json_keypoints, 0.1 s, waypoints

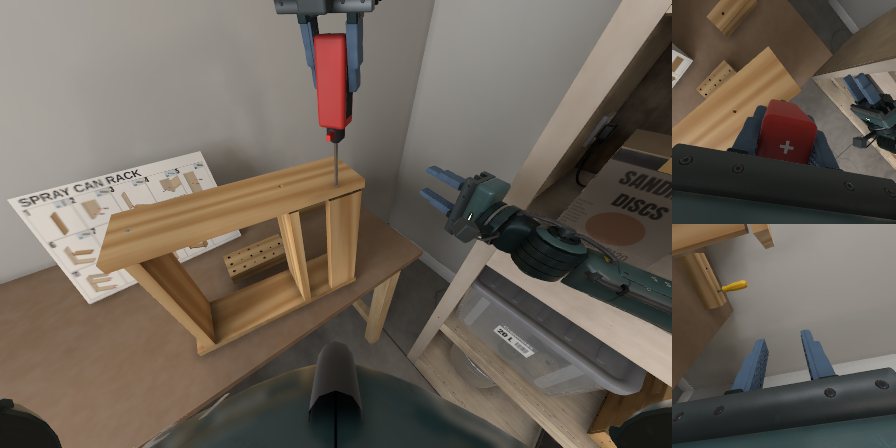R 496 -189 333, 87 49 0, -1 0 100, 40. L 475 -1 512, 25 -11 -96, -38 -93 1, 42. Base. Head 0 42. Camera 111 0 569, 74 0 -67, 0 -100 0
{"right": {"points": [391.1, -247.8, 332.1, 495.9, -189.0, 302.7, 495.6, -189.0, 362.6]}, "left": {"points": [445.1, 12.1, 627.3, 462.9, -29.4, 511.9, 486.2, 27.8, 511.5]}, "base": [0.0, 0.0, 0.000], "head": [-0.001, 0.735]}

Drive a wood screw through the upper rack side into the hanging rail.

{"right": {"points": [393.2, -247.4, 331.3, 497.9, -188.6, 301.9, 497.7, -188.7, 361.8]}, "left": {"points": [449.1, 10.8, 612.6, 468.5, -25.7, 497.0, 488.8, 22.1, 497.0]}, "base": [0.0, 0.3, 0.000], "head": [0.004, 0.735]}
